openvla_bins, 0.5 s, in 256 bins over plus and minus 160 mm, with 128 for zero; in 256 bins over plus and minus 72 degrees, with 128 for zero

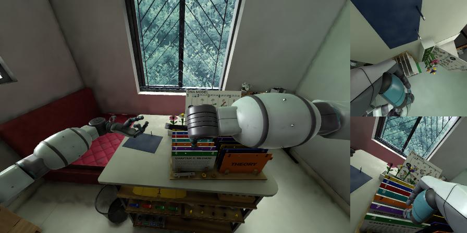R 92 121 543, 3 79 61, 29 -59 75, 2, tips 22 42 153, 24 74 154, 9 55 93. L -177 26 647, 82 -52 -26, -57 -78 -24, 6, tips 21 -39 153, 23 -78 155, 9 -54 93. Base. Head 0 32. Camera 572, 0 -85 -53

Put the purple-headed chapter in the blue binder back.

127 142 137 128 128 128 5 128 128 128 128 128 128 128 128 128 128 128 128 128 128 128 14 128 128 128 128 128 128 128 128 128 128 128 128 128 128
